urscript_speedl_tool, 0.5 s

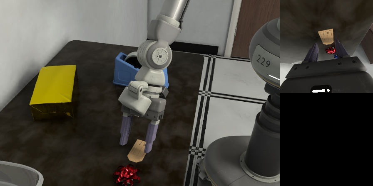R -11 547 540, -20 87 -46, 92 0 -40, 55. Camera 576, 0 59 81, 100 0 0

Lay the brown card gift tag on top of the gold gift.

speedl(in_tool([0.003, 0.004, 0.009, 0.00, 0.00, 0.00]), a=5)
rq_move(106)
